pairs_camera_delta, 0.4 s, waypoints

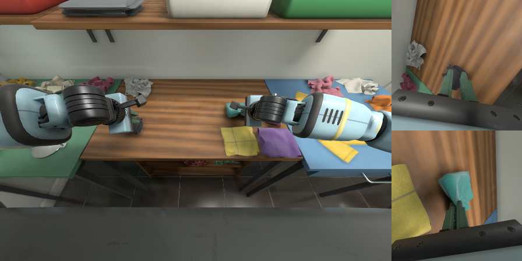R 215 -81 584, 0 -11 99, 0 -99 -11, 2. L -224 -45 481, 0 2 100, 16 99 -2, 16. Base. Head 0 54. Camera 1270, 0 -58 -81

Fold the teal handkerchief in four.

R: position x=+0 y=-39 z=-25 rotation rx=+0.6 ry=+0.2 rz=-0.1 grip=-2 | L: position x=+0 y=+0 z=+0 | head pan=-0.1 tilt=-0.1
